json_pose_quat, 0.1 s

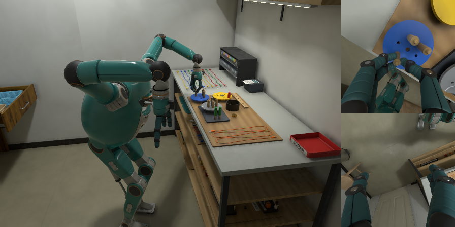R 367 -485 296, 0 0 -100, 0 100 0, 126, tips 0 -75 146, 12 74 147, -12 74 147. L 361 496 85, -1 1 -100, 81 -59 -1, 5, tips 0 12 145, 12 -11 146, -12 -10 146. Base. Camera 592 -1274 785, -21 87 -45, 97 22 -2
{"right": {"position": [0.367, -0.485, 0.296], "rotation": [0.000, 0.000, -1.000, 0.000], "gripper": 0.126, "thumb": [0.000, -0.075, 0.146], "index": [0.012, 0.074, 0.147], "middle": [-0.012, 0.074, 0.147]}, "left": {"position": [0.361, 0.496, 0.085], "rotation": [0.006, -0.890, -0.455, 0.004], "gripper": 0.005, "thumb": [0.000, 0.012, 0.145], "index": [0.012, -0.011, 0.146], "middle": [-0.012, -0.010, 0.146]}, "base": [0.000, 0.000, 0.000]}

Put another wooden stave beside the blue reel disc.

{"left": {"position": [0.361, 0.496, 0.086], "rotation": [0.006, -0.892, -0.451, 0.004], "gripper": 0.007, "thumb": [0.000, 0.014, 0.145], "index": [0.012, -0.013, 0.146], "middle": [-0.012, -0.012, 0.146]}}
